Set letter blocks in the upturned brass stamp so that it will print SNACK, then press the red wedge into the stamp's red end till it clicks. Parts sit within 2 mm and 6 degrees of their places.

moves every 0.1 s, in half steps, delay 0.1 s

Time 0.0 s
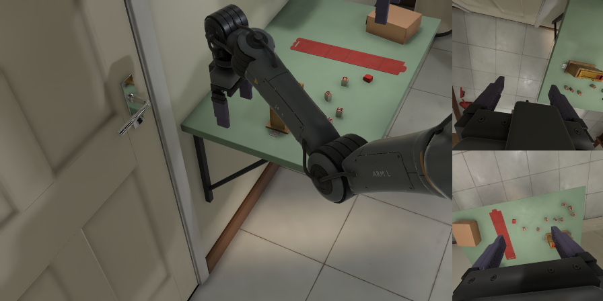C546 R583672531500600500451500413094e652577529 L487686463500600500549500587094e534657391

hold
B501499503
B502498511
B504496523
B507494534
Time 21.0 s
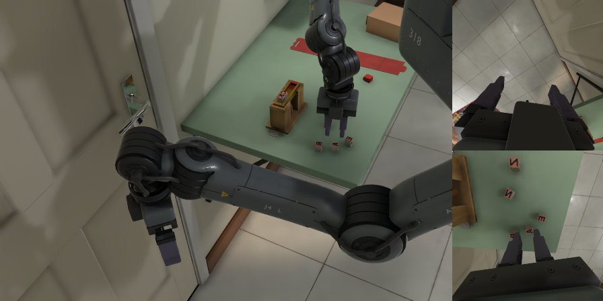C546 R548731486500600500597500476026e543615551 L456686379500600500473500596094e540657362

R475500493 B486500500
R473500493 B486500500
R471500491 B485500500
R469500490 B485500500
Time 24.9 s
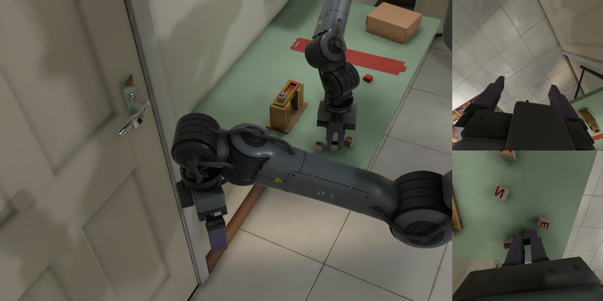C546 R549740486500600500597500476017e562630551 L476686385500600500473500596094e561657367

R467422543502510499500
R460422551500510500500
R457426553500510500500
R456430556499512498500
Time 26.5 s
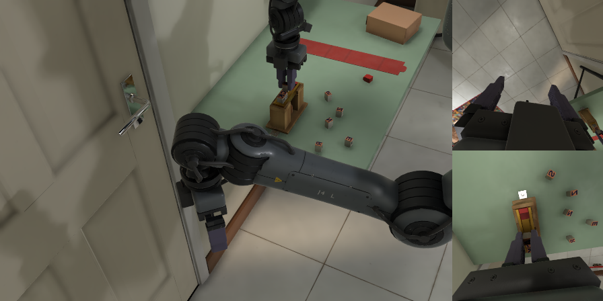C546 R520719523500600500587500451017e558595557 L476686385500600500473500596094e561657367

hold
hold
R500504500
R500508497
R500510497
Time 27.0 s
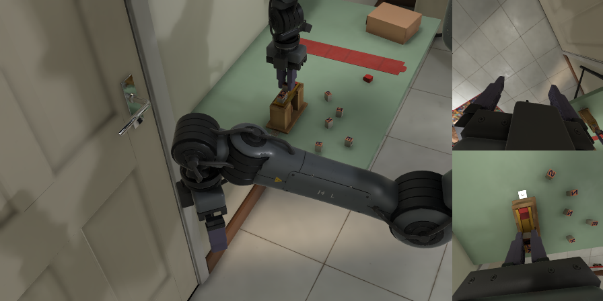C546 R520720523500600500587500451017e558596557 L476686385500600500473500596094e561657367

R500510500
R500510500
R500500500
hold
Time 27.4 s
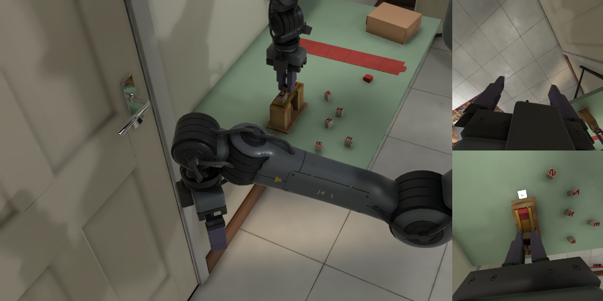C546 R520722523500600500587500451017e558598557 L476686385500600500473500596094e561657367

hold
hold
hold
hold
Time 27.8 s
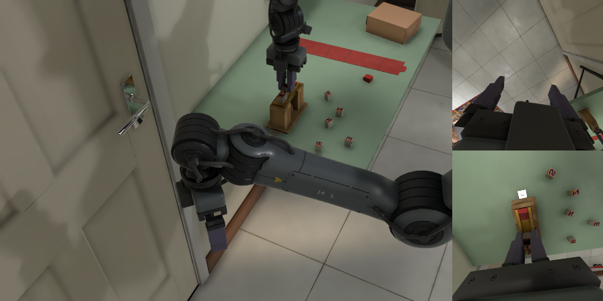C546 R520721522500600500587500451017e558597557 L476686385500600500473500596094e561657367

hold
R500498500
R500496500
R500496500
hold
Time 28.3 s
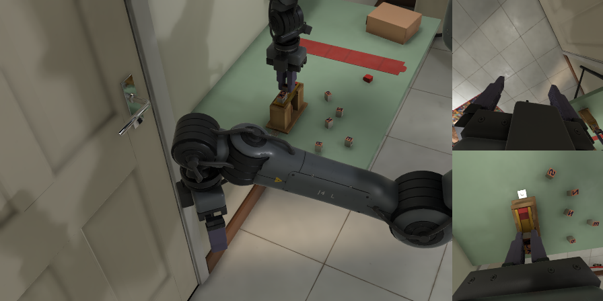C546 R520720522500600500587500451017e558597557 L476686385500600500473500596094e561657367

hold
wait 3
R501504502
R501508502
R500510500
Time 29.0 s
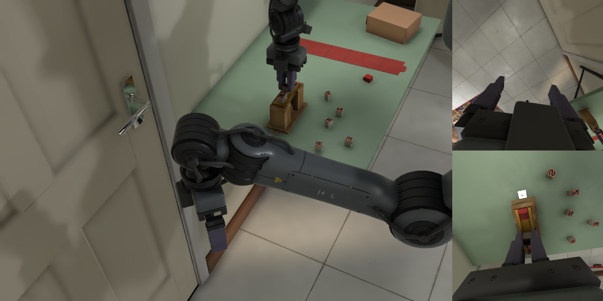C546 R520721523500600500587500451017e558597557 L476686385500600500473500596094e561657367

R499508498
R500508500
R500508500
R499506498
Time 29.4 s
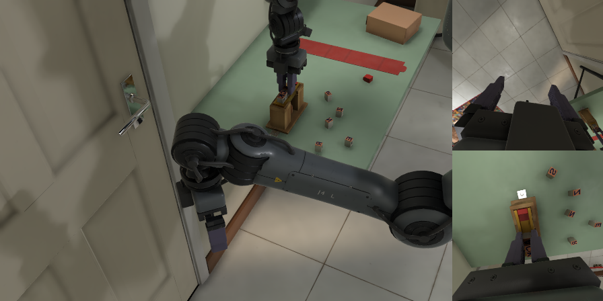C546 R520723522500600500587500451017e558598557 L476686385500600500473500596094e561657367

R498504497
hold
hold
hold
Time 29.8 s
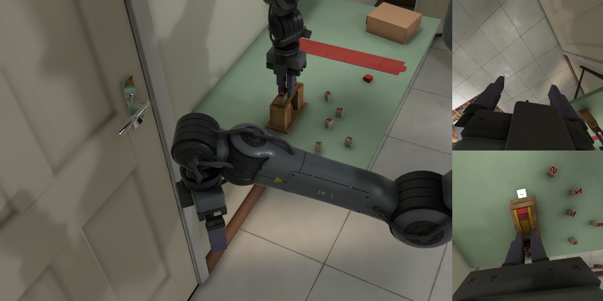C546 R520724522500600500587500451017e558600556 L476686385500600500473500596094e561657367

R500500500500500500517
hold
hold
hold
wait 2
